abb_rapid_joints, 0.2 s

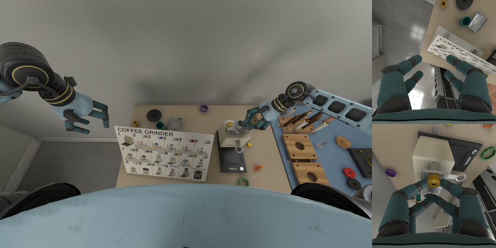R joints 60 72 -84 96 -74 63 5, 420 -297 960, -6 43 -90, -99 -16 -1, 19, tips 18 -18 131, 19 17 131, -19 6 127, -19 -7 127. L joints 98 88 -95 137 -87 92 -21, 332 297 1125, 0 0 -100, 35 -94 0, 44, tips 19 30 131, 19 -30 131, -19 -31 131, -19 30 131. Torso joints 842. Base. Head 0 62. Camera 118 0 1523, 47 0 -88, 0 -100 0
T_ROB_R: MoveAbsJ [59.8,72.1,-84.2,95.7,-74.0,62.9,4.5], vmax, fine, tool0;
T_ROB_R: g_MoveTo 19.0;
T_ROB_R: Set_thumb [17.9,-17.9,131.0];
T_ROB_R: Set_index [18.6,17.3,130.6];
T_ROB_R: Set_middle [-18.6,6.4,126.8];
T_ROB_R: Set_ring [-18.6,-6.5,126.8];
T_ROB_L: MoveAbsJ [98.0,87.7,-94.5,136.9,-87.3,92.1,-20.5], vmax, fine, tool0;
T_ROB_L: g_MoveTo 44.5;
T_ROB_L: Set_thumb [18.9,30.4,130.8];
T_ROB_L: Set_index [18.6,-30.3,130.9];
T_ROB_L: Set_middle [-18.6,-30.9,131.0];
T_ROB_L: Set_ring [-18.6,30.3,130.9];
Set_torso [842.3];
Set_base [0.0,0.0,0.0];
Set_head [-0.1,61.9];

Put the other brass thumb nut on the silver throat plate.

T_ROB_R: MoveAbsJ [57.6,80.0,-85.6,108.6,-88.7,45.3,53.3], vmax, fine, tool0;
T_ROB_R: g_MoveTo 4.2;
T_ROB_R: Set_thumb [18.4,-7.8,127.2];
T_ROB_R: Set_index [20.6,1.7,124.5];
T_ROB_R: Set_middle [-18.6,3.4,125.6];
T_ROB_R: Set_ring [-18.6,-3.6,125.6];
T_ROB_L: MoveAbsJ [98.0,87.5,-94.5,136.9,-87.3,92.1,-20.4], vmax, fine, tool0;
T_ROB_L: g_MoveTo 44.9;
T_ROB_L: Set_thumb [18.9,30.6,130.8];
T_ROB_L: Set_index [18.6,-30.5,130.9];
T_ROB_L: Set_middle [-18.6,-31.4,131.2];
T_ROB_L: Set_ring [-18.6,31.2,130.9];
Set_base [-0.1,-0.1,0.0];
